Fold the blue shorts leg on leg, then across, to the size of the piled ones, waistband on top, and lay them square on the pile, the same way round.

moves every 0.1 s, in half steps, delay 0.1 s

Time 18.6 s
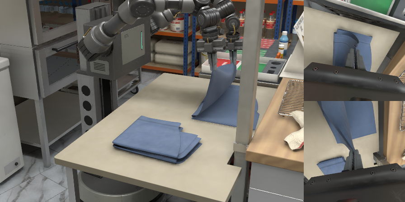C523 R565643659514599493589484458003e489572671 L605670758508600496590492458005e577585817

R557536477497500495500e547552512 L521522494502500507500
R559542476497500495500e550556515 L523526493504500508500
R559548476495500493500e550562515 L525528495505500507500
R557552477496500492500 L522528495505500507500
R555558477496500492500 L519530495504500508500
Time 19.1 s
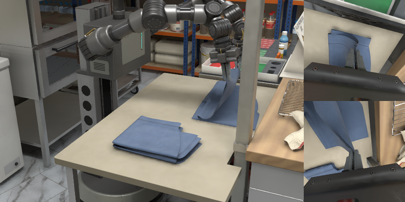C523 R581655653520598491588478458003e504589675 L611677756501600500590499457005e579591808

R552560478496500492500 L519528495504500508500
R549566481 L520532498504500508500
R546568481497500495500 L517532498504500508500
R540572486495500493500 L515534497504500508500
R533572485496500492500 L514532496504500508500
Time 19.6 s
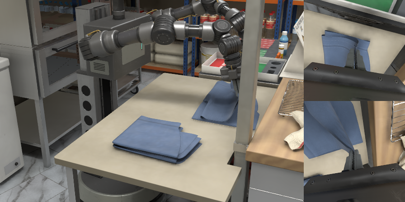C523 R592670648524597489587474459003e512604679 L615684756494600503590507457005e580597801

R524572486498500493500 L509530495505500507500
R520568488498500493500 L507530495505500507500
R516566493497500495500 L507530498505500507500
R512562494497500495500 L506528499502500507500
R509556495497500495500 L504524498503500505500
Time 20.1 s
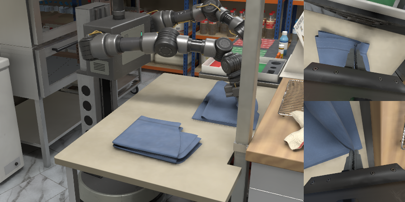C523 R597689646529595486586468460003e515619678 L618693754487599506589515458005e580607790

R505548497e504532493 L501520498502500504500
R503532500500500497500e501524498 L501512498
Re501512498
R500500500498500499500
L499500502
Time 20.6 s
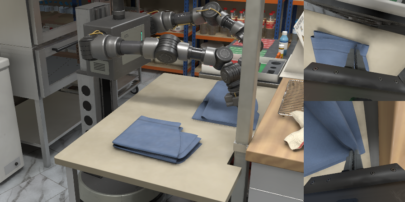C523 R598696645531594486585466460003e516624677 L618696754485599507589516458005e579610788

hold
hold
hold
R492482504502500504500 L495490503
R484464507503500505500 L491480505498500499500
R477448512504500508500 L486470507498500496500
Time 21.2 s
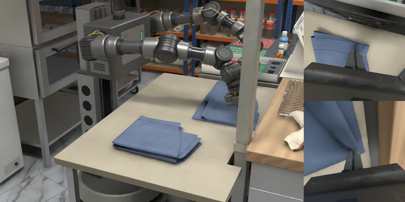C523 R598695645530594486585466460003e515623677 L618696754485599507589517458005e579609788

R470442514504500508500 L482468509497500495500
R466440516505500509500 L480464509497500495500
R460438517505500509500 L477464512497500495500
R455434520504500511500 L471460513498500493500
R447428524506500512500 L466458516498500493500e496454556
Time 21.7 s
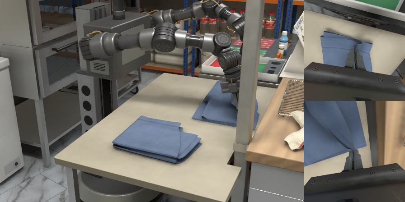C523 R591681649524597489587474459003e512609675 L614688756490599504590511457005e580601799

R440426529506500512500 L461458520496500492500
R433424531506500512500 L455458520496500492500
R429426533506500512500 L453458523497500495500
R428426534506500512500 L453456523497500495500
R428428534506500512500 L453458523498500496500
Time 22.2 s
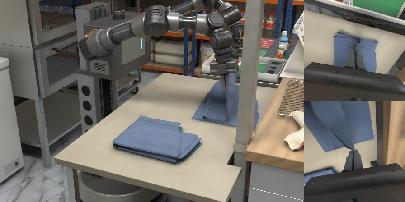C523 R574661657513599494590485458003e500587670 L603676761497600501590503457005e579589816

R428428534506500512500 L453462523498500496500
R425432535507502511500 L454464522
R427436533505502509500e447440498 L455466520498500499500
R431444531504500508500e448442501 L459470518
R436450531504500508500e448444507 L462476518
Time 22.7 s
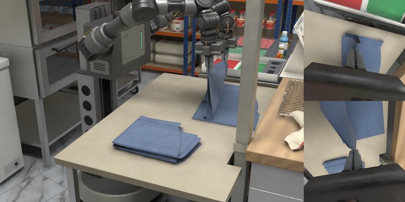C523 R556644665505600497590494457003e488572669 L591667767500600500590500457005e576584826

R440456529e452452505 L466478516
R446462525503500505500e455462502 L470482514e488482518
R450466524503500505500e458466504 L473484511e485478516
R455470520e461468507 L476486511e484478513
R470482514e475480505 L485492509
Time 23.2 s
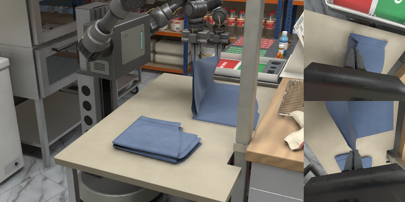C523 R544635671501600500590499457003e478563670 L584663770500600500590500457005e574580830

Re489490504 L493496505
hold
hold
hold
R498500499
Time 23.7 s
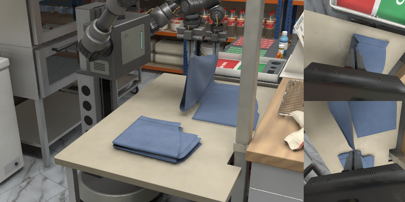C523 R540633673500600500590500457003e474560670 L582662771500600500590500457005e572578831

hold
hold
hold
hold
hold
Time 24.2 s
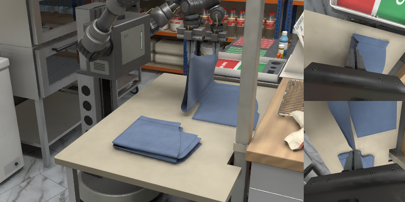C523 R540633673500600500590500457003e474561670 L582662771500600500590500457005e572578831

hold
L500500500
hold
hold
hold
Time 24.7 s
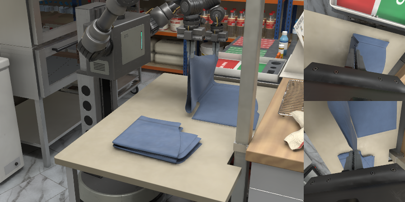C523 R540633673500600500590500457003e475561670 L582662771500600500590500457005e572578831

hold
hold
hold
hold
hold
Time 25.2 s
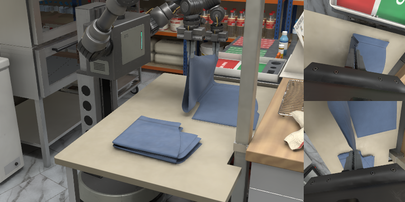C523 R540633673500600500590500457003e475561670 L582662771500600500590500457005e572578831

hold
hold
hold
hold
hold
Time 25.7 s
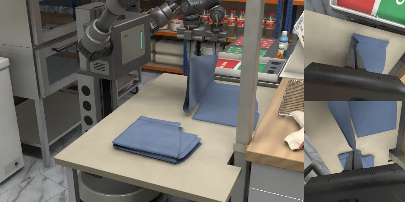C523 R540633673500600500590500457003e475561670 L582662771500600500590500457005e572578831

hold
hold
hold
hold
hold
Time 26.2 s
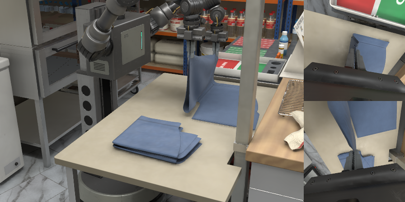C523 R540633673500600500590500457003e475561670 L582662771500600500590500457005e572578831

hold
R507498498 L516500493
R515498494 L533500485
R523500491 L545504480
R526500490 L547506477
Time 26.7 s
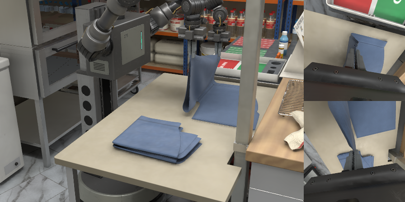C523 R542633672500600500590500457003e476561671 L586662769499600500590500457005e573579830

R525500492 L546508478
R523500493 L543510479500500497500
R519502492 L537514483
R517502495 L530514486
R511502496 L519510492
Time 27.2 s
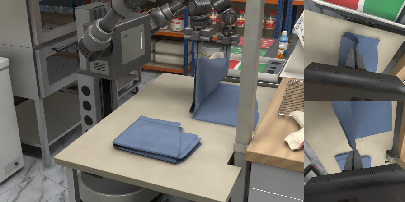C523 R548633670500600500590500457003e481563675 L597665764500600500590500457005e575581822

R504500498
L500498500
hold
hold
hold
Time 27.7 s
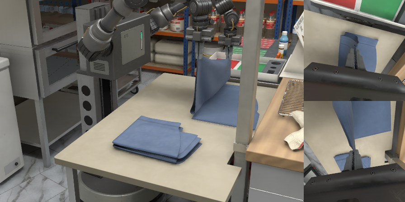C523 R549633670500600500590500457003e483563676 L599665764500600500590500457005e575583820

hold
hold
hold
hold
hold
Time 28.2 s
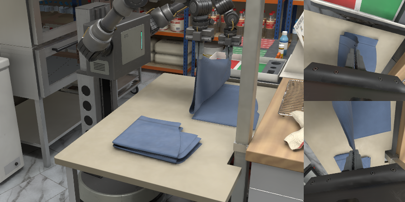C523 R549633670500600500590500457003e483563676 L599665763500600500590500457005e575582820

hold
hold
hold
hold
hold
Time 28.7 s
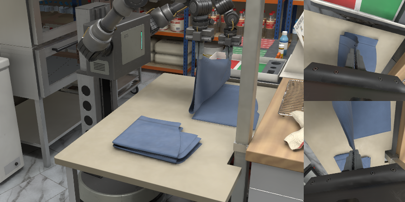C523 R549633670500600500590500457003e483563676 L599665763500600500590500457005e575582820

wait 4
R500502500 L500502500
R501506498 L500504500
R504510498 L501506498
R505514497 L504506498
R508516496 L504506498
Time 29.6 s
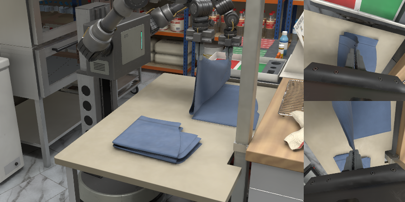C523 R549635669501600500590500457003e483564675 L599666763500600500590500457005e576583820

R511518493 L504508498
R518522491 L507510498
R523528488 L509512495502500501500
R531534484498500499500 L512514494
R536536481 L514516493500500503500
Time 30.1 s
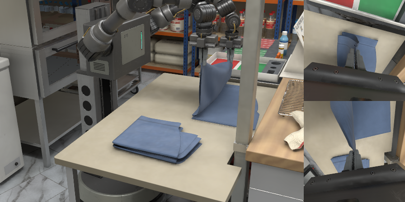C523 R554641667500600500590500457003e487568675 L601669762500600500590500457005e577585818

R538538479498500496500 L515518494500500503500
R539540480 L515518494502500504500
R541542479497500495500e535544492 L515520494502500504500e502508473
R543546479497500495500e536550493 L515522491502500504500e502510473
R545548477496500492500e535550492 L518524491502500504500
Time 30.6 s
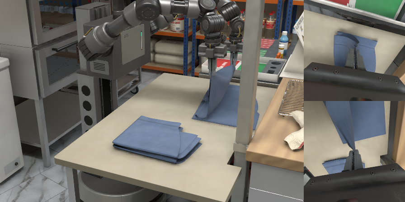C523 R564651662503600498590496457003e495577675 L604673761496600501590504457005e578588814

R547548477496500492500e532552495 L519524492502500504500
R550550476495500491500e531554497 L519524492502500504500
R551554475494500488500e531556494 L518526491502500504500
R553558473494500488500e529560496 L519528490502500504500
R554560472493500486500e529564496 L519528490502500504500
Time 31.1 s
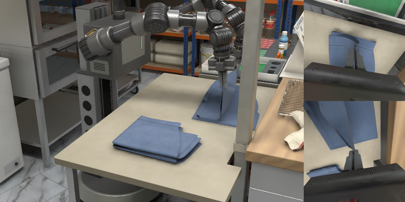C523 R576664656511599495590488457003e504590674 L609680759492600503590508457005e579592807

R555560470493500486500 L520530491503500503500
R554558472494500485500 L519530492502500504500
R549556475493500486500 L519528492502500504500
R545550480493500486500 L515524491502500504500
R540544483494500488500 L514520493502500504500
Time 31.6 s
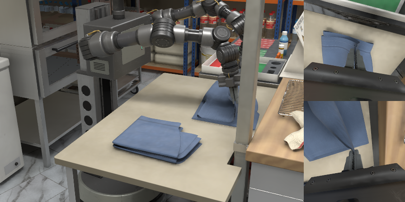C523 R590680649523597489587475459003e512608675 L614688756488599505590513458005e580600797

R534540484494500488500 L512520494502500504500
R530536486495500491500 L512518494503500503500
R526532487496500492500 L509518495503500503500
R522530489497500495500 L508514496
R516526490497500495500 L506514499
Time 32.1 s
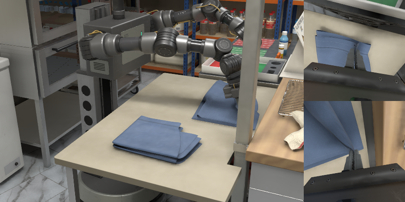C523 R597688646530595486585467459003e514616676 L617692755486599507589516458005e579605791

R515522494497500495500 L504510498502500501500
R512520494498500496500 L504510498
hold
R503506497498500499500
hold
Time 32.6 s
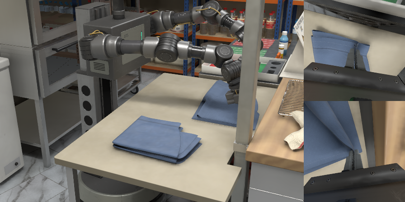C523 R600693645532593485585464460003e516623678 L618695754485599508589517458005e579608787

hold
hold
L500500500499500502500
hold
hold
hold
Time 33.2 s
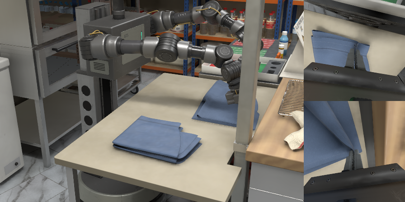C523 R600693645532593484584464460003e516623678 L618695754484599507589517458005e579608788

hold
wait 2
R503506497500500497500 L501506498502500501500
R507514495498500496500 L503510497503500503500
R509518492498500496500 L504512495
R509516492498500496500 L504510495
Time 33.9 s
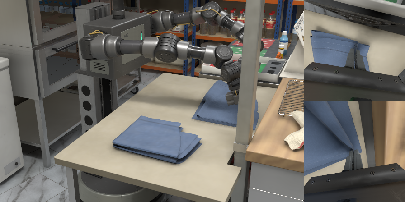C523 R600694644534593484584463460003e516624677 L618696754483598508589518458005e579610786

hold
hold
R500500500 L500500500
hold
L500500500
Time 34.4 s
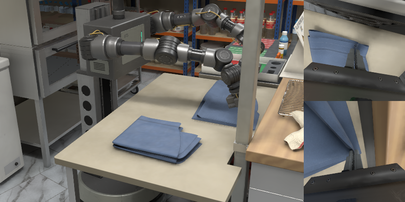C523 R601696643535592483583461461003e516626677 L619697754483598508589519458005e578612784

hold
hold
R504498498498500499527 L504500498497500497526
R509500495498500496500 L509500495495500493500
R516500493497500495500 L519500492494500488500e507500516
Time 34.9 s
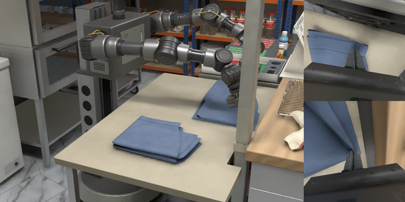C523 R602696643536592483583460461003e516626677 L619697753484599507589517458005e578611785

R519498490496500492500 L524500489493500484500e511504522
R522494489494500488500 L527498486492500481500e512500533
R522492489494500488500 L529492487491500480500e512494536
R516482493495500491500 L527482486490500481500
R511470496496500492500 L524472489491500485500
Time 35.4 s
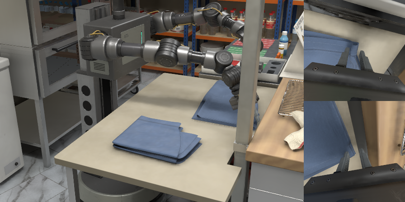C523 R607695641543588480580452462030e516629678 L626696750499600501590501457031e581611791

R500450500 L515454494495500491500
R489434504500500500500 L503434497
R473420511503500505500 L492418501
R465418518505500509500 L484420507
R473444514504500508500 L486446507
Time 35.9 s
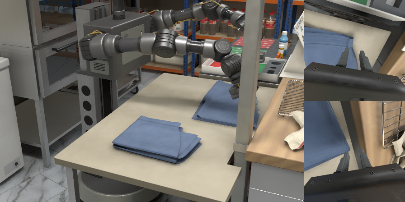C523 R605681642544588480579452462030e513617674 L628682749505600497590494457031e580603794

R486478507
R499500502
hold
hold
R494500521503508500540 L498498496501508498540
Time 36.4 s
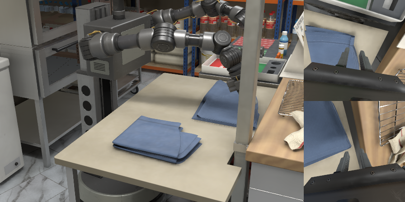C523 R602676643541589481581455462030e512610673 L627677750505600497590495457031e579599796

R490502538504514501540e500498503 L499500492501514498540
R488502550507520501540e502498504 L500502487501520498540
R485504553509522502540 L500504487501522498540
R484504557510524503540 L500504484503524497527
R483504561510524503527 L500502484503526497500
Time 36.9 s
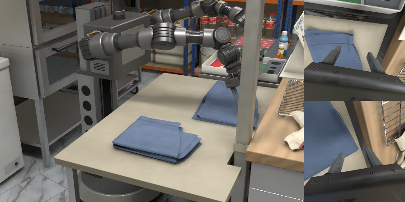C523 R600677653538590480574457448070e512609673 L626678747506600498583494445085e578599793

R482504566512526502500 L498502483503528497500
R483504569512526502500 L501502483503528497500
R482504570512528502500 L502504481503530497500
R482504573512530502500 L501504480504530498500
R479506576513530503500 L500504482504532498500
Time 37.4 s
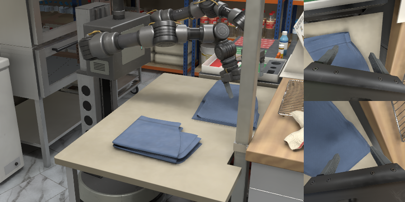C523 R595678671531593481559465427089e513607678 L627679743508600499565494424090e576599787

R480506579513530503500e509490530 L499504479503532497500e495512481
R480506579513532503500e508486535 L501504480503532497500e498516483
R480504582513532503500e508482538 L501504480503532497500e494512482
R478506580513532503500e505482538 L501502480503534497500e494510482
R478506580513530503500e505486538 L499504479503534497500e494512482
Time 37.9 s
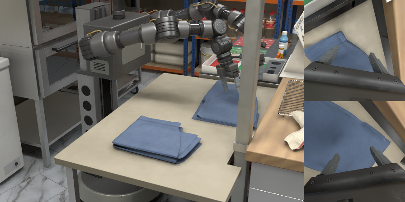C523 R590679689525595483540474412089e515605684 L627680738510600499544495410090e574602783

R480504579512532502500e507486539 L499504479503532497500e492510481
R481504580513532503500e508492538 L499504479503532497500e492512481
R481504577513530503500e508496535 L501502480503530497500e494512479
R482504576513530503500e505494535 L500504482503530497500
R482506573512528502500e505496532 L501504480503530497500
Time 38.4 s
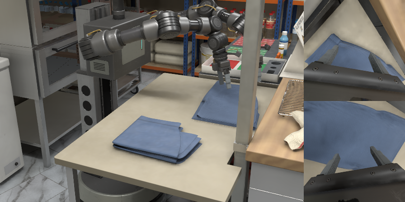C523 R585681709519597488515485402089e516602693 L627681733512599498517496402090e573604778

R483504571512528502500e503496534 L500502482503530497500
R483504569512526502500e503496531 L500502482503528497500e492514481
R484504567512526502500 L500502482501526498500e492514481
R485504560509524502500 L500504484501524498500
R487504557509522502500e503500528 L501504486501524498500
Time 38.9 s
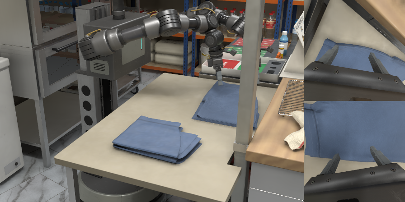C523 R581682726515599493491495401089e517601701 L627682728513599497492498400090e571607774

R487502554509520502500e500494526 L500502487503522497500
R488502547507518501500 L499502489501520498500
R492500529504512501500 L499500492501512498500
hold
hold
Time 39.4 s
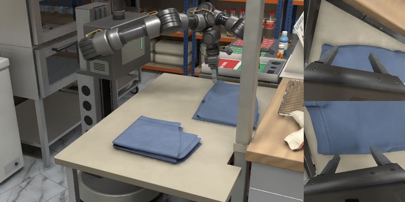C523 R579682737513599496477500403089e518601707 L627682726514599497477500403090e570607772

R500500500
R500500500
B500500495
B500500481
L498500496 B500500463
R498500493 B500500450
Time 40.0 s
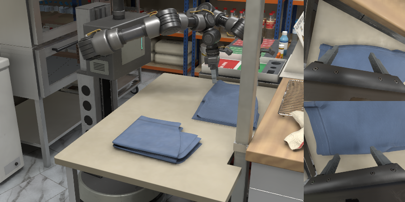C523 R578682735513599496475499403089e516602706 L626682722514599496475500403090e569607769

B500500445
B500500449
B500500464
B500500483
R503500506 L503500506
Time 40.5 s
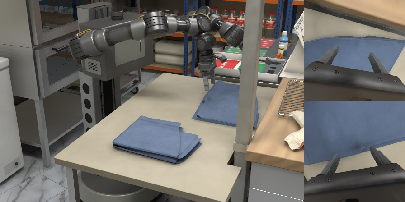C523 R568682710512599494458500409089e502602694 L612682690513599494458500409090e566608746

hold
hold
hold
hold
hold
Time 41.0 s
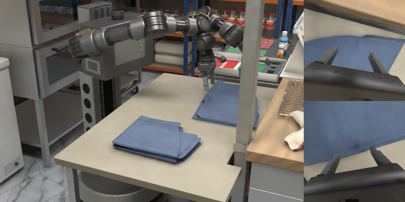C523 R568682710512599494457500410089e502602694 L612682689513599494458500409090e566607746

hold
R505524498497500496500 L506524497e500528491
R508548493497500492500 L511550492e501550485
R508562493 L508566493e503556486
R505558496 L505558496
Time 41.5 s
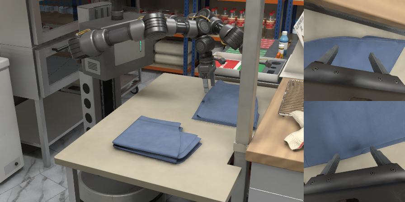C523 R568687710515599493457500410089e502604693 L613687689513599494458500409090e566612745

R500550500 L500548500
R499540502 L499538502
R499528502 L500528500
R500522500 L501522498
R500512500 L500514500
